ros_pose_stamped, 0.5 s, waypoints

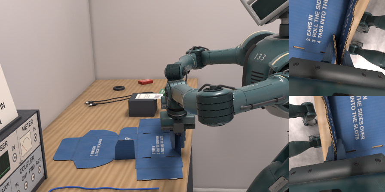R 386 -90 33, 0 26 -96, 100 3 1, 3. L 389 65 35, 0 -25 -97, -100 -5 1, 21. Base. Camera 426 1420 595, 5 -96 -28, -100 -4 -5
right_pose: {position: {x: 0.3864, y: -0.0903, z: 0.0325}, orientation: {x: -0.690, y: -0.712, z: -0.095, w: 0.093}}
right_gripper: {position: 0.0028}
left_pose: {position: {x: 0.3895, y: 0.0653, z: 0.0345}, orientation: {x: 0.718, y: -0.685, z: 0.089, w: 0.092}}
left_gripper: {position: 0.0205}
base: {forward: 0.0000, left: 0.0000, turn_left: 0.000}

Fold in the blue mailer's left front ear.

right_pose: {position: {x: 0.3867, y: -0.0900, z: 0.0325}, orientation: {x: -0.690, y: -0.712, z: -0.095, w: 0.093}}
right_gripper: {position: 0.0001}
left_pose: {position: {x: 0.3851, y: 0.0582, z: 0.0322}, orientation: {x: 0.718, y: -0.685, z: 0.089, w: 0.092}}
left_gripper: {position: 0.0000}
